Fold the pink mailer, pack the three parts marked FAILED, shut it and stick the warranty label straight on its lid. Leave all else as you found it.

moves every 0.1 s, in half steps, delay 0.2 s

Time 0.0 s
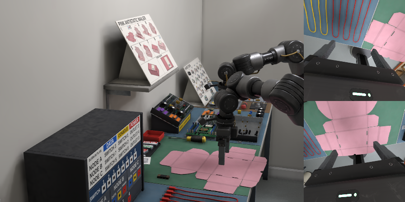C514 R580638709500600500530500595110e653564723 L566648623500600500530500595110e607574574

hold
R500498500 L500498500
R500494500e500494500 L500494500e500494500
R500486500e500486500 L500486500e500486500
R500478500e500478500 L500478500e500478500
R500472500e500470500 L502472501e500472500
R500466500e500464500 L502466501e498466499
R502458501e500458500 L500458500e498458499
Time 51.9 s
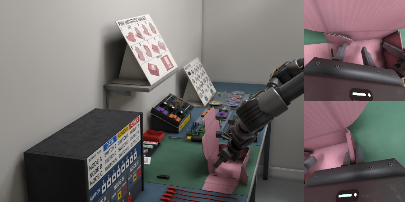C514 R587689727447582522538500593009e659602762 L573685695462578550566484574046e587599602

hold
L497502500
hold
hold
hold
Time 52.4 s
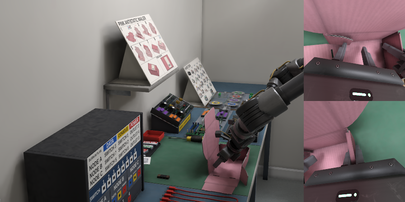C514 R587689727447582522538500593009e659602762 L572684695462578551565484574046e587599603

L517472488500500500484
L538444473500500500469
L547426461e484470445
L549434449498500496473e487468445
L559458432491500478500e488466446
L574482416484502458491e486462452
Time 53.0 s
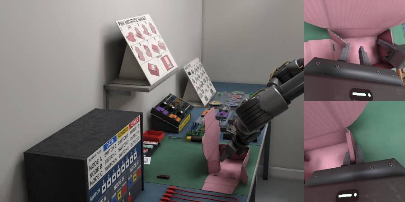C514 R587689727447582522538500593009e659602762 L578675690462577551566484574022e585596596

L582496404480502447500e485460461
L581506403478502446500e488466466
L566546427481502458500e505500476
L545580451489502474500e519530484
L509570464
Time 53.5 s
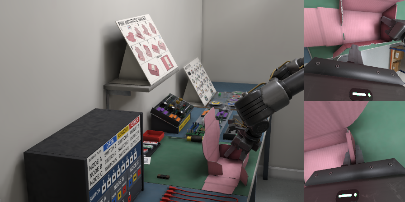C514 R587689727447582522538500593009e659602762 L596670670488590541560474576000e582587585

L469530464498500496500
L442504471
L433502482
L430502497
L430500507
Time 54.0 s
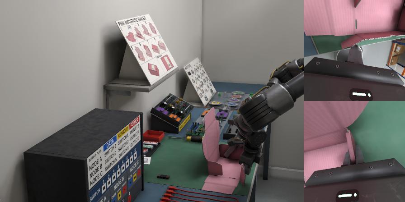C514 R587689727447582522538500593009e659602762 L596681660499593536557471577000e585589579

L445500526
L465500543
L483500560e488502559
L490500566e490502563
L499502562e494504558
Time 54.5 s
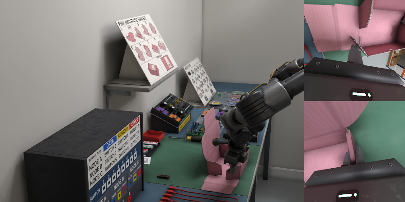C514 R587689727447582522538500592009e659603762 L582681664500593536557471577000e583588583

L507502553
L517502540
L527500528
L531502516
L526500509
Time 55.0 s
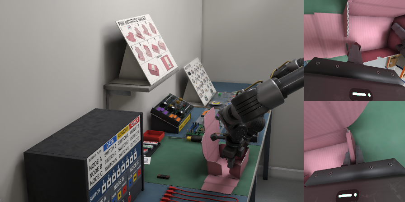C514 R587689727447582522538500592009e659602762 L583681678499593536557471577000e581589596

L522502507
L518502503
L512502501
hold
hold
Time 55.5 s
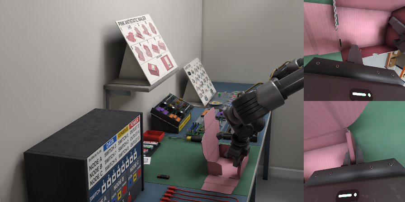C514 R587689727447582522538500593009e659602762 L590681680499593536557471577000e582591598

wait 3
L498500499
hold
hold
L484484501
L470464500
L460446490
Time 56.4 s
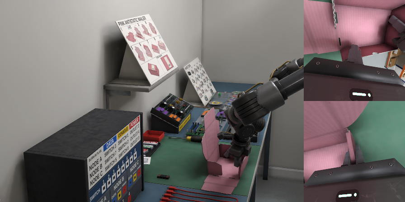C514 R587689727447582522538500593009e659602762 L590681680499593536557471577000e583591598

L460442470501498498500e481454466
L451458435504492498500e490460427
L442480408508484499500e507472395
L435500390511478498500e522484379
R497508500499502504500 L435510388513478500500e532488381
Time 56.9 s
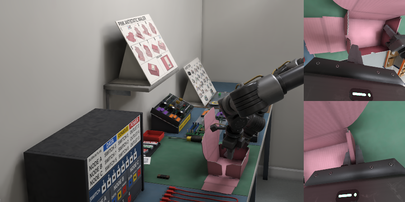C514 R587689727447582522538500593009e659602762 L580669672498593537554469578000e579582591

R497508500495502506500 L439524389513478500500e538496396
R497508500490502507500 L442536391513478500500e542500409
R497508500487502508500 L449556401510480500500
R497508500487502508500e506496515 L458570420508482499500
R497508500 L473576452
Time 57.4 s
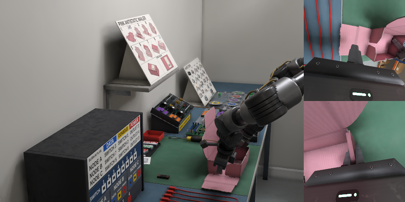C514 R587689727445582518538505592009e660602764 L565674645491588546539461583000e586580564

R497508500496502505500 L489568484502496501500
R496508499 L501546506
L506522515
R497508500 L506506522
L508500526
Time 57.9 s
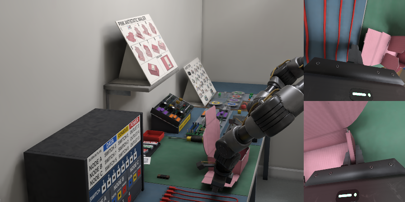C514 R587689727444581514538510592009e661601766 L561688638488587548534458584000e591587561

L506486522
L505470516500500500510
R496508499504502501500 L506454519501500498509
R497508498510502500500 L510448530501500498526e487474498
R497508498513502500500 L513448542
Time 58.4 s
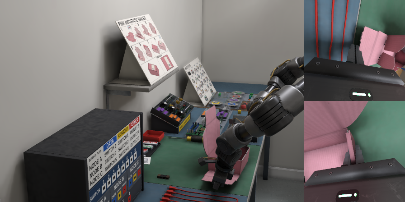C514 R587689727444581515538509592009e661601766 L562685641487587547533459585008e590587563

R497508498511502498500 L513454542500500500540
R497508498507502500500 L515460544500500500528
L515468544500500500534
L516480545
L518492546504500498500
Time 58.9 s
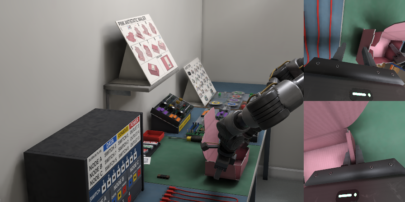C514 R586689727447582522538500592009e659602762 L566673650487587547533459585056e587583563

L520504550522500491500
L522512557539500485500
L519522554549502482500e527544498
L519524552549502482487
L516522545545502484500
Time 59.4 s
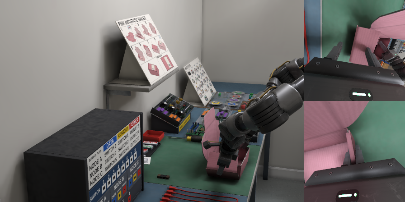C514 R586689727447582522538500593009e659602762 L571673662493579562529443577070e588587566

L514514541535500487478
L512506534516500495500
L512500534496500502500
L513498535476500509500
L510498533463500512500
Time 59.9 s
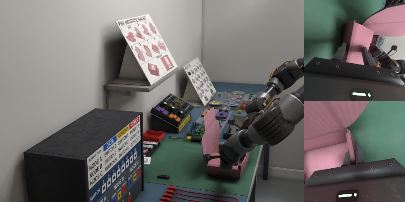C514 R586689727447582522538500593009e659602762 L575676672501559581523422558048e594597569

L506500522472500511500
L501500508486500505497
hold
L498502499
hold
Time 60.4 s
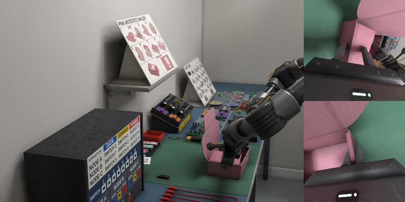C514 R586689727447582522538500593009e659602762 L577675677496573568528436571048e590595575

hold
hold
L501508506470500510500e474484541
L501514508441500521496e455472589
L500516510432502526500e457476620
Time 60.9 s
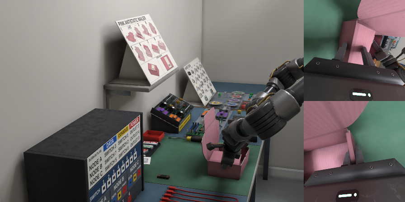C514 R586689727447582522538500593009e659602762 L577675677496574567528436572046e590595575

L498522506439502524488e471486624
L497526500454500518500e486496608
L497530500465500513490
L497532498472500511500
L494528501476500512500
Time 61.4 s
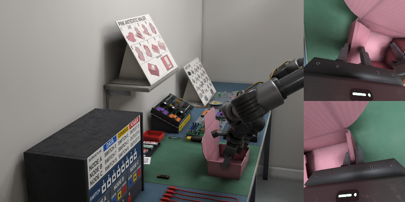C514 R586689727447582522538500592009e659602762 L577679677479594525536483592029e582590599

L478526506489500522500
L460524513503500535500
L462518511509500532500
hold
hold
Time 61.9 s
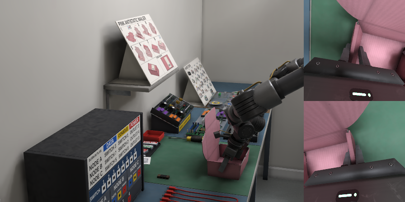C514 R586689727447582522538500592009e659602762 L572685678461591515537500593025e584593611

R497508498
hold
hold
R498500499500500500500
hold
hold
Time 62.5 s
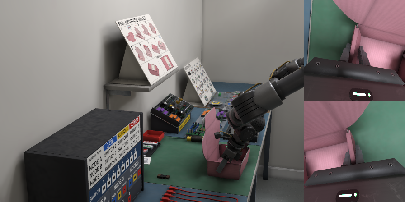C514 R586689727447582522538500592009e659602762 L571685679458589517537500593025e585594610

hold
hold
L486504509505500516500
R500502503 L474508515511500528490
L475506506509500524481
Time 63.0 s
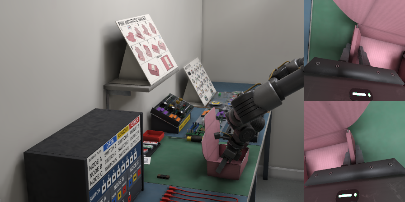C514 R586689727447582522538500592009e659602762 L571685678458589517537500593025e585594610

L485502496
L491502496501500506500
L496504502
hold
R499500494 L496504502
